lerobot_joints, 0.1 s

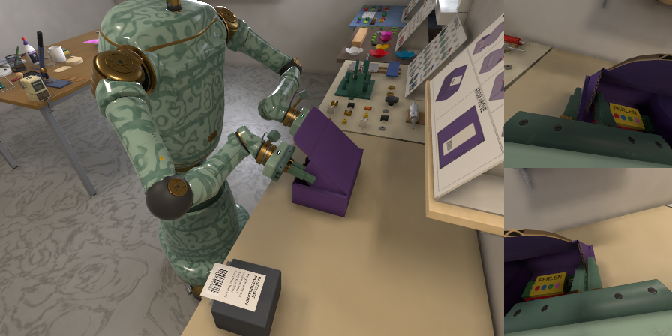R joints 67 34 -95 122 15 -107 129, 535 -108 849, 94 0 -33, 0 -100 0, 2. L joints 60 34 -88 122 12 -106 123, 533 106 848, 94 1 -33, 1 -100 0, 25. Torso joints 243. Base. Camera 668 -688 1360, -37 69 -63, 90 42 -7
{"right_j1.pos": 66.6, "right_j2.pos": 34.4, "right_j3.pos": -94.8, "right_j4.pos": 121.7, "right_j5.pos": 15.5, "right_j6.pos": -107.4, "right_j7.pos": 128.6, "right_grip.pos": 2, "left_j1.pos": 59.9, "left_j2.pos": 33.7, "left_j3.pos": -87.7, "left_j4.pos": 121.5, "left_j5.pos": 12.3, "left_j6.pos": -106.4, "left_j7.pos": 123.1, "left_grip.pos": 23, "t1.pos": 243.0, "forward.pos": 0.0, "left.pos": 0.0, "turn_left.pos": 0.0}

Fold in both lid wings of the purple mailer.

{"right_j1.pos": 66.5, "right_j2.pos": 34.4, "right_j3.pos": -94.8, "right_j4.pos": 121.7, "right_j5.pos": 15.3, "right_j6.pos": -107.4, "right_j7.pos": 128.7, "right_grip.pos": 0, "left_j1.pos": 58.3, "left_j2.pos": 34.0, "left_j3.pos": -87.0, "left_j4.pos": 123.9, "left_j5.pos": 12.4, "left_j6.pos": -108.9, "left_j7.pos": 123.1, "left_grip.pos": 23, "t1.pos": 242.9, "forward.pos": 0.0, "left.pos": -0.1, "turn_left.pos": 0.0}
